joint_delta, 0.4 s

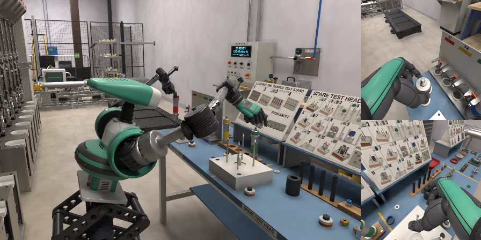R joints 145 37 -105 88 -106 90 -60, 671 -197 1080, 46 22 -86, 43 -90 0, 51, tips 15 1 125, 15 92 125, 6 43 74, -10 40 66, -21 39 59. L joints 125 75 -70 83 54 -95 86, 580 569 1094, 50 -10 -86, -17 -98 1, 20, tips 15 -22 124, 15 -70 125, 7 -45 62, -10 -43 56, -22 -41 51. Torso joints 119. Base. Camera -129 -1199 1407, 38 89 -25, 92 -39 0

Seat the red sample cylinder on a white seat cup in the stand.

R497486500490500502501501i500501500m500500499r500500500l500500499 L496499498486502510494485t501482496i503518495m500500500r500500500l501501501 B506514500
